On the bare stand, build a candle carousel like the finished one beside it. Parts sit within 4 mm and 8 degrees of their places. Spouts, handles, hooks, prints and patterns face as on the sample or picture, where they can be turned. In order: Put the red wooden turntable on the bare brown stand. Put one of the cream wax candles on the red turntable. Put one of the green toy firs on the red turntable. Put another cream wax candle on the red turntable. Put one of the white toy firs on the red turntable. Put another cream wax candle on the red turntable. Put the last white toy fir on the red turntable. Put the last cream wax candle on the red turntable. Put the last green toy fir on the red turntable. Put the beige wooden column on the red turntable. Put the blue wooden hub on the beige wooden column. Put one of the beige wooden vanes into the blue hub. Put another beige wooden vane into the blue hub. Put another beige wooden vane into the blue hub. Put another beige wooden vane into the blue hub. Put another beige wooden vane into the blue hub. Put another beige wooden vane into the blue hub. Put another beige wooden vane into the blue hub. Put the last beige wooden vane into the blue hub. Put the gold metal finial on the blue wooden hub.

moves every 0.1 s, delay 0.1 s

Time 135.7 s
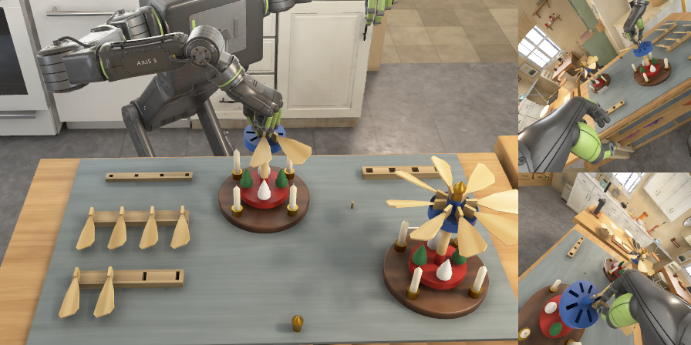C541 R502698499504600495599495485000t515539623i516554625m507545563r490543556l478542550e403669513 L566678587500600499494501600033t515477624i524429625m506430626r490460566l479461560e588679664

R498510499
R498510499t504521491i505477489
hold
Ri504478489
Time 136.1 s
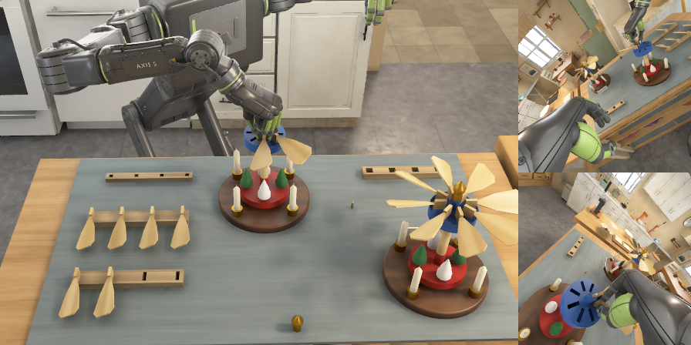C541 R502700499504600494599495485000t515540623i516554625m507545563r490543556l478542550e403669513 L565677587500600499494501600033t515477624i524429625m506430626r490460566l479461560e588679664

R498503500
R498500500501500501500
R498499500
hold
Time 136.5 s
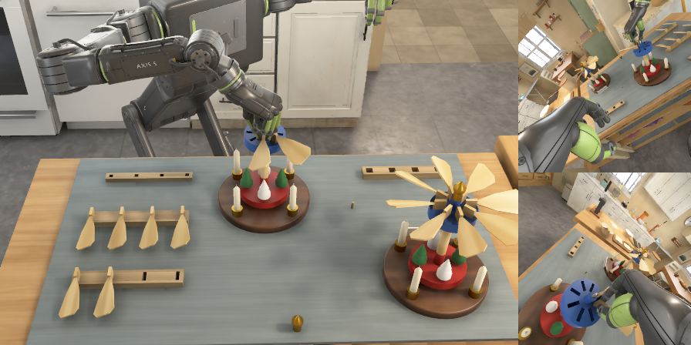C541 R502700499503600495599496485000t516539623i517554625m507545563r490543556l478542550e403669513 L566678587500600499494501600033t515477624i524429625m506430626r490460566l479461560e588679664

hold
Rt503516494i503483493
Rt501505498i501494498
R499500500t500499500i499501500
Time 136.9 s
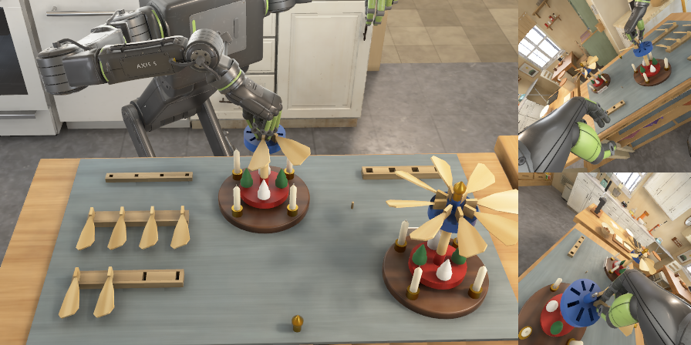C541 R502700499503600495599496485000t516539623i518555626m507545563r490543556l478542550e403669513 L566678587500600499494501600033t515477624i524429625m506430626r490460566l479461560e588679664

Rt499497500i499503500
Rt500496500i499504500
hold
hold
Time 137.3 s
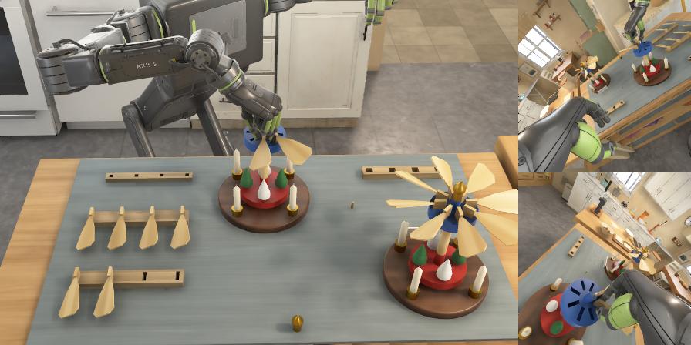C541 R502700499503600495599496485001t516535623i516558625m507545563r490543556l478542550e403669513 L565678587500600499494501600033t515477624i524429625m506430626r490460566l479461560e588679664

hold
R499497501i500501499
R499486501
R496475499e501489503
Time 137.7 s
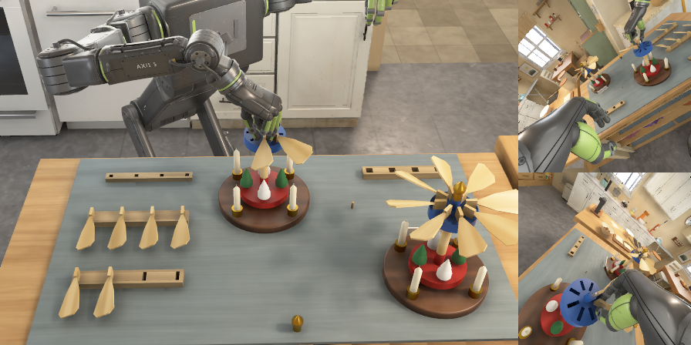C541 R502698499503600495599496485002t516535623i516559625m507545563r490543556l478542550e403669513 L565678587500600499494501600033t515477624i524429625m506430626r490460566l479461560e588679664

R486479493t499499501i499502501m500501503r500498504l500499503e493492504
R475489485500499500500m500499504r500499503
R462502476500498500500t499498501m500499508r500498507l501498506
R454511471500497500500r500499504l501499503
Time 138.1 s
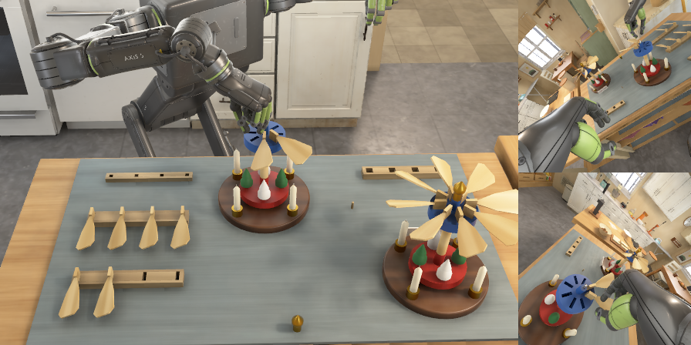C541 R492693492503600495599496486005t515533624i515562626m507544567r490541560l478540554e397669514 L566678587500600499494501600033t515477624i524429625m506430626r490460566l479461560e588679664

R451518469501497501500
R452520468501498501500m499500502r500500502l500500502e474516507
R454522469500497501500m499500502e476515508
R454522469500497501500m500500502r500500502e481514507
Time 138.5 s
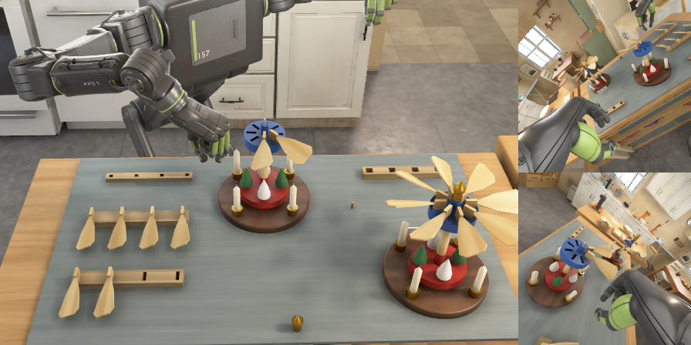C541 R471702478502600496600497490005t515532625i515561626m506544572r490540563l478539557e385677517 L565678587500600499494501600033t515477624i524429625m506430626r490460566l479461560e588679664

R454523469501497501500m500500502r500500502l500500502e486512505
R455525469501497501500r500500502
R456526469500496501500
R456526469500496501500l501500501
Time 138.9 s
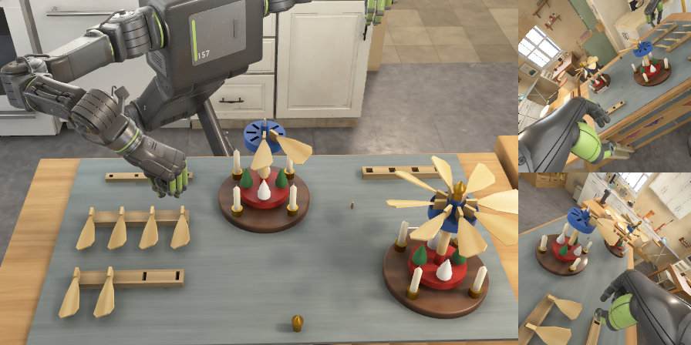C541 R451714464501600498600499495005t515532625i515561626m506544574r490540566l478539559e380683519 L565677587500600499494501600033t515477624i524429625m506430626r490460566l479461560e588679664

R457527470500497501500
R457529470500497501500
R460531472e510506494
R466533476499498501500
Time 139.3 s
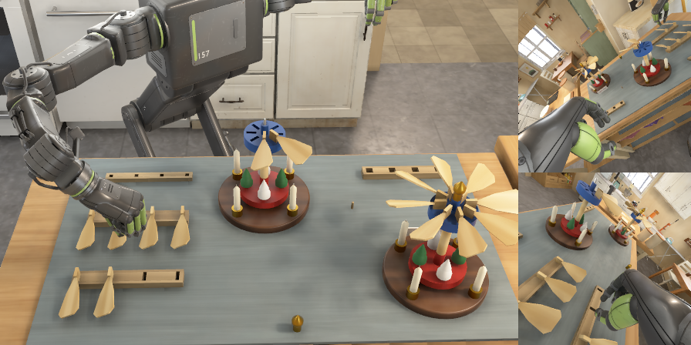C541 R432727451501600499600499500005t515532625i515561626m506544574r490540566l479539560e382687517 L565678587500600499494501600033t515477624i524429625m506430626r490460566l479461560e588679664

R477532484
R489527493
R496515499500500501500
R499503501
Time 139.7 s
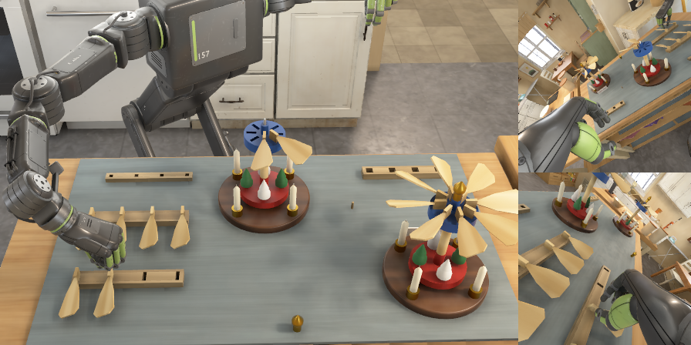C541 R425739447500600499600500501005t515532625i515561626m506544574r490540566l479539560e386691516 L565677587500600499494501600033t515477624i524429625m506430626r490460566l479461560e588679664

hold
hold
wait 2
R501498501
hold
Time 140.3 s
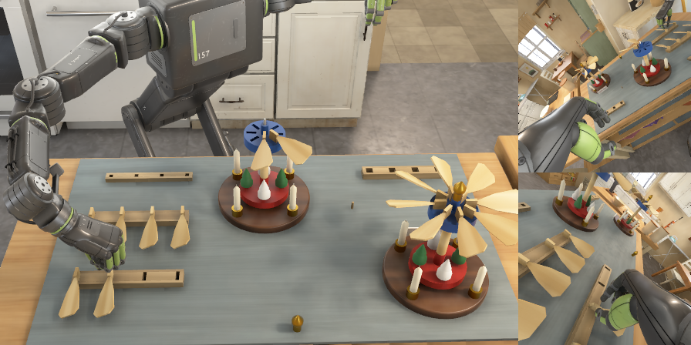C541 R425739447499600499600501501005t515532625i515561626m506544574r490540566l479539560e386691516 L565677587500600499494501600033t515477624i524429625m506430626r490460566l479461560e588679664

hold
hold
R500505501499499500500
R499511500
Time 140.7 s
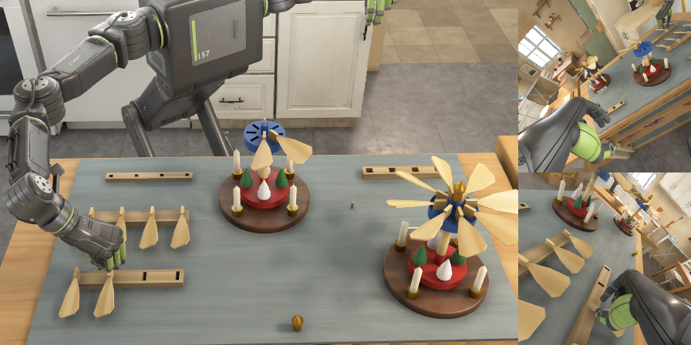C541 R425740447499600498600501501005t515532625i515561626m506544574r490540566l479539560e386691515 L565677587500600499494501600033t515477624i524429625m506430626r490460566l479461560e588679664

R499512500
R500510501
R500506502
hold
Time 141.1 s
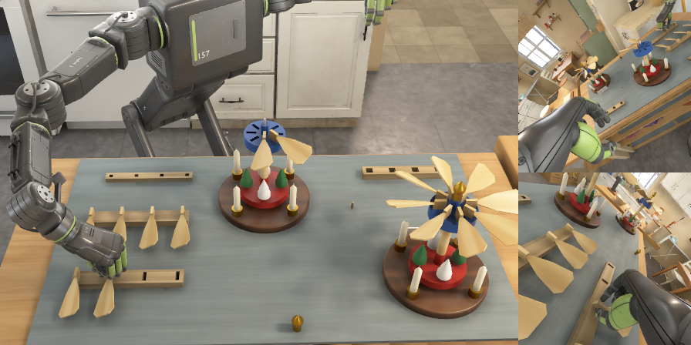C541 R425745446499600498600501502005t515532625i515561626m506544574r490540566l479539560e386693515 L565677587500600499494501600033t515477624i524429625m506430626r490460566l479461560e588679664

hold
hold
Rt500506500i501494500
hold
Rt500506500i501494500
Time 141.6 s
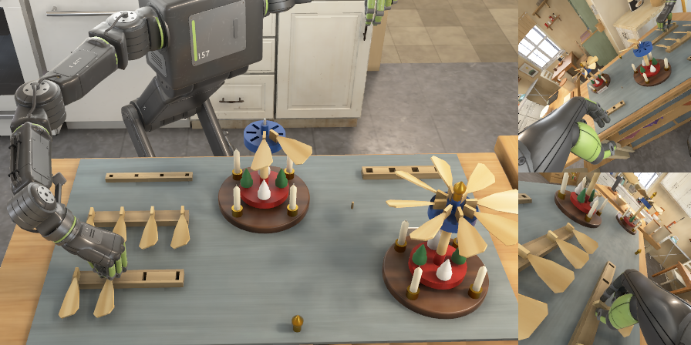C541 R425745446499600498600501502000t515536625i516557626m506544574r490540566l479539560e386693515 L565677587500600499494501600033t515477624i524429625m506430626r490460566l479461560e588679664

Rt500505500i501494500
R500490501t500504499i500496499
R500476501t501509496i501490496m500500498r500500498l500500498
R507465507500503500500t501515494i502486494m500500497r500500497
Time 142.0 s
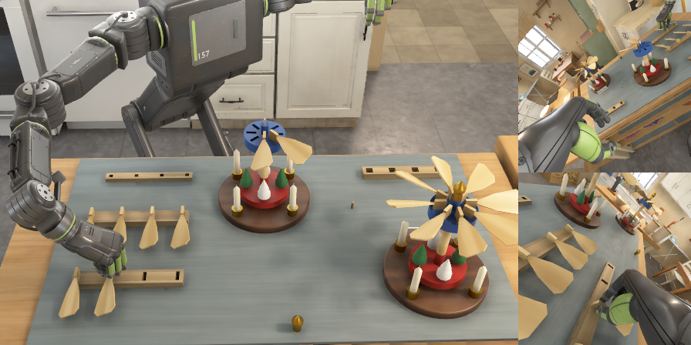C541 R425740446499600498600501502000t515538625i516555626m506544574r490540566l479539559e386691515 L565677587500600499494501600033t515477624i524429625m506430626r490460566l479461560e588679664

R518459517499508500500t502515494i503485494m500500497l501500497e479484511
R528458525499512499500t502516495m500500497r500500497e473486517
R534462531499515499500m500500497r500500497l501500498e477488515
R540465534498516500500t502515495i502485494m500500497l500500498e483491512
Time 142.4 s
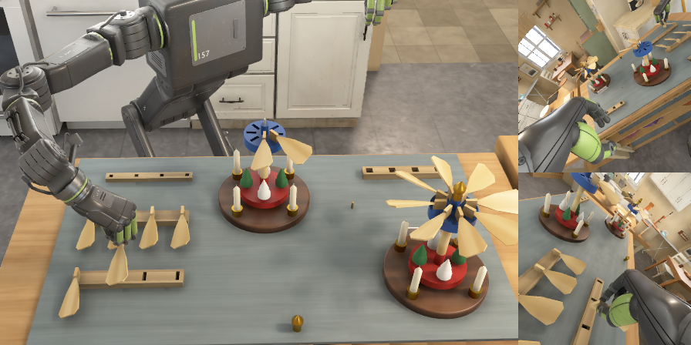C541 R436723455499600496599500485000t515539624i517555626m506544570r490540562l479539556e376685521 L565677587500600499494501600033t515477624i524429625m506430626r490460566l479461560e588679664

R543468535498517500500m500500497r500500497l500500498
R543469535499518499500
R543471536499519499500m500500497r500501497l500501498
R544472535499519499500
